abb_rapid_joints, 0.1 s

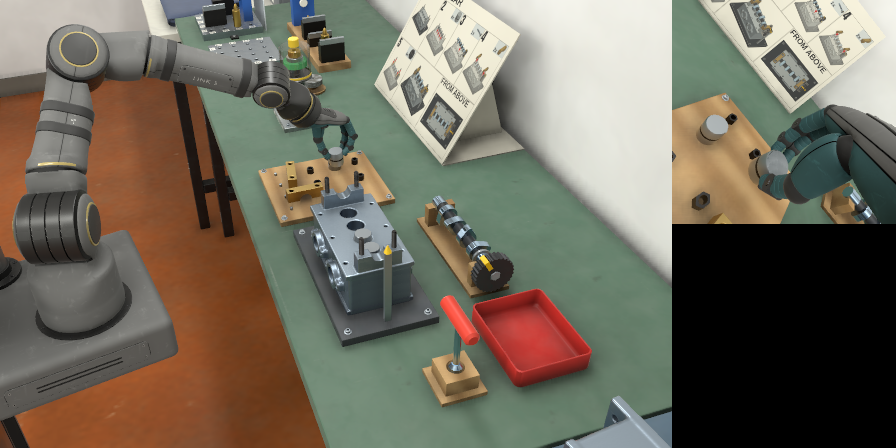R joints 113 -44 111 100 68 28 -31, 581 129 86, 10 2 -99, 100 -1 10, 21, tips 13 22 105, 20 57 105, 5 56 106. Torso joints 515. Base. Camera 54 -957 784, 35 73 -59, 89 -46 -4
MoveAbsJ [112.9,-44.3,111.2,100.2,67.9,28.3,-30.5], vmax, fine, tool0;
g_MoveTo 21.4;
Set_thumb [13.1,22.2,104.5];
Set_index [19.6,56.5,105.1];
Set_middle [5.5,55.8,105.6];
Set_torso [515.3];
Set_base [0.0,0.0,0.0];

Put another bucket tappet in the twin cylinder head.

MoveAbsJ [107.5,-28.5,107.6,111.7,72.1,16.3,-45.1], vmax, fine, tool0;
g_MoveTo 6.5;
Set_thumb [14.2,38.2,100.6];
Set_index [18.7,50.3,103.8];
Set_middle [5.5,48.4,102.6];
